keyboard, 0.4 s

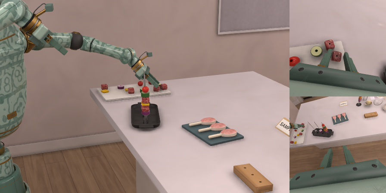R -293 343 1559, 66 70 27, 38 -1 -92, 34. L 53 680 2253, 71 71 -6, -8 0 -100, 39. Base. Camera 734, 0 32 95, 100 1 0

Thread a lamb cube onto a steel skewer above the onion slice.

L> f10
